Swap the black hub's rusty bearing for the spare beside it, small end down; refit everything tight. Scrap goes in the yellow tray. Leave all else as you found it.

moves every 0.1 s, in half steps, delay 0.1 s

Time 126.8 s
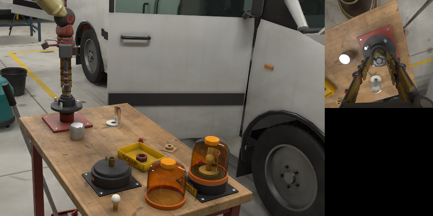C520 R408630669500600500467500595045e347498610

R499496496500386500500
R498496498500388500500
R498496498500388500500
R498496498498386500500
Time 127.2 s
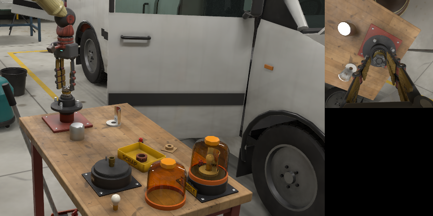C520 R408630669500600500408500540045e347498610

R498496498498386498500
R498498498500386498500
R499498496500386500500
R499496496500386500500
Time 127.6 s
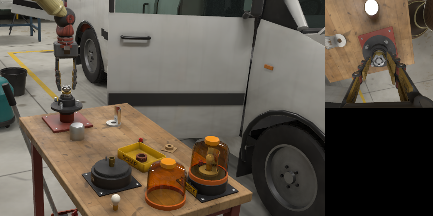C520 R408630669500600500409500459045e347498610

R500496498500386500500
R498496498500386500500
R498496498498390498475
R498496498500408498500
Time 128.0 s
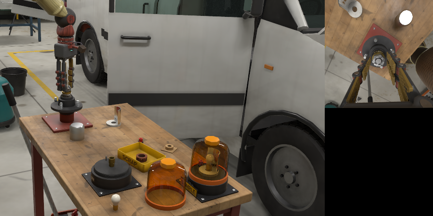C520 R408630669500600500470500405045e347498610

R498496498500430500500
R498498498500462500500
R498498498500486500500
hold
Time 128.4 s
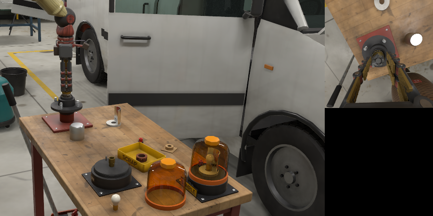C520 R408630669500600500521500402041e347498610

hold
hold
hold
R499496496500548500500
